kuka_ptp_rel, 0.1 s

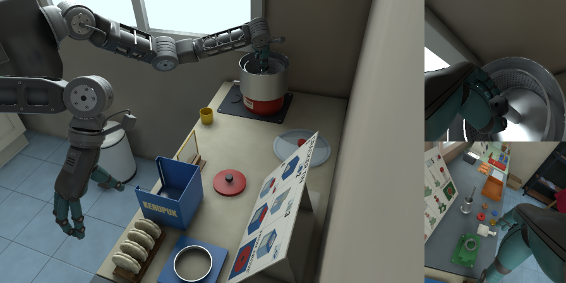R joints 109 -9 -113 52 -88 97 -54, 629 29 395, 5 11 -99, 35 -93 -8, 96, tips 15 -12 123, 21 106 124, 4 106 125, -13 107 122. L joints 3 48 48 64 -9 -95 76, 208 878 200, 1 1 -100, 70 -71 0, 42, tips 15 -18 124, 23 -76 125, 6 -75 125, -10 -41 65. Torso joints 425. Camera 1111 -12 920, -62 41 -67, 60 79 -7

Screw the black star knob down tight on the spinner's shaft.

L: PTP_REL {A1 5.35, A2 1.61, A3 -2.62, A4 -6.03, A5 -2.05, A6 -1.76, A7 6.03}
L: GRIP(42.5)
